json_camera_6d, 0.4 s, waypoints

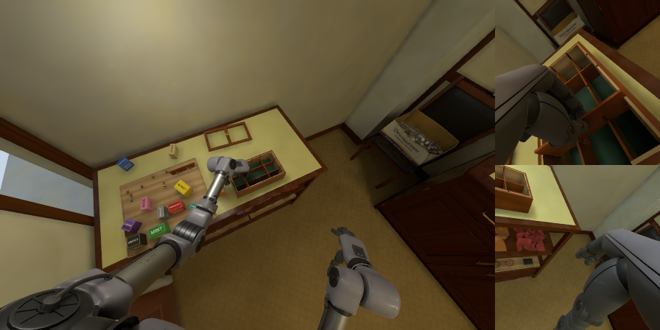R 318 301 610, 0 47 88, 34 -83 45, 96, tips 15 -12 123, 26 105 124, 5 106 125, -16 106 122, -40 102 103. L -21 59 921, 5 45 89, -92 36 -12, 0, tips 15 -41 123, 21 -53 125, 5 -53 124, -12 -42 56, -28 -40 51. Base. Camera 1783, 0 -47 -88
{"right": {"position": [0.318, 0.301, 0.610], "rotation": [-0.941, -0.299, 0.159, 0.338, -0.829, 0.445], "gripper": 0.096, "thumb": [0.015, -0.012, 0.123], "index": [0.026, 0.105, 0.124], "middle": [0.005, 0.106, 0.125], "ring": [-0.016, 0.106, 0.122], "little": [-0.040, 0.102, 0.103]}, "left": {"position": [-0.021, 0.059, 0.921], "rotation": [0.379, 0.819, -0.432, -0.924, 0.362, -0.124], "gripper": 0.000, "thumb": [0.015, -0.041, 0.123], "index": [0.021, -0.053, 0.125], "middle": [0.005, -0.053, 0.124], "ring": [-0.012, -0.042, 0.056], "little": [-0.028, -0.040, 0.051]}, "base": [0.000, 0.000, 0.000]}

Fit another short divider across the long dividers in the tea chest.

{"right": {"position": [0.318, 0.301, 0.610], "rotation": [-0.940, -0.300, 0.161, 0.340, -0.828, 0.445], "gripper": 0.096, "thumb": [0.015, -0.012, 0.123], "index": [0.026, 0.105, 0.124], "middle": [0.005, 0.106, 0.125], "ring": [-0.016, 0.106, 0.122], "little": [-0.040, 0.102, 0.103]}, "left": {"position": [-0.021, 0.061, 0.924], "rotation": [0.379, 0.819, -0.431, -0.924, 0.362, -0.125], "gripper": 0.000, "thumb": [0.021, -0.076, 0.102], "index": [0.019, -0.034, 0.115], "middle": [0.005, -0.035, 0.113], "ring": [-0.012, -0.043, 0.056], "little": [-0.027, -0.039, 0.051]}, "base": [0.000, 0.000, 0.000]}
